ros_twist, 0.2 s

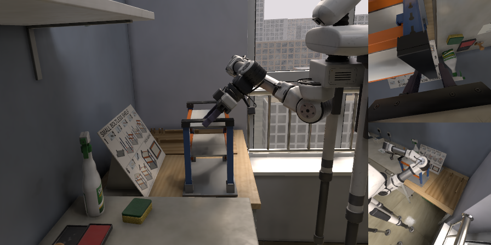R 647 189 283, 71 4 -71, -4 100 1, 43. Base. Camera 596 1189 579, 12 -95 -28, -99 -11 -5

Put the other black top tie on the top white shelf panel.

twist: {linear: {x: 0.000, y: 0.000, z: 0.000}, angular: {x: 0.00, y: 0.00, z: 0.00}}
gripper: {position: 0.046}
cmd_vel: {linear: {x: 0.000, y: 0.000}, angular: {z: 0.00}}
